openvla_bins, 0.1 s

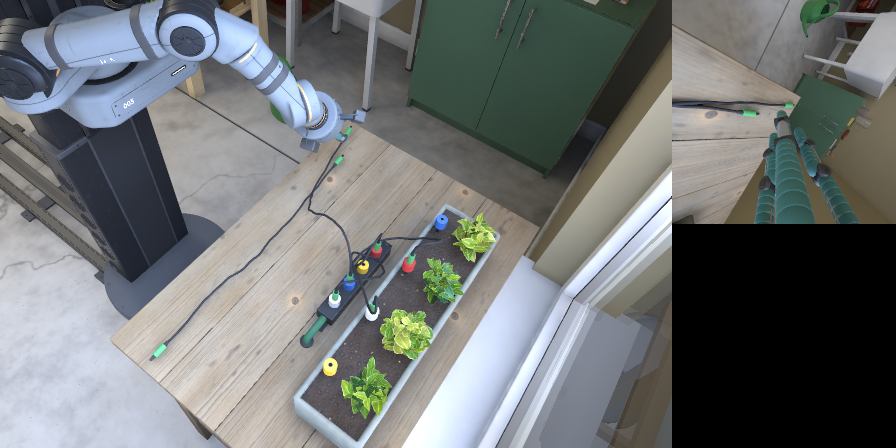R 3 -225 1234, 25 -1 97, -65 -74 16, 32. Base. Camera 973, 5 -57 -82

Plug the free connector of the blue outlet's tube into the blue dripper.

130 127 137 138 133 131 65 128 128 128
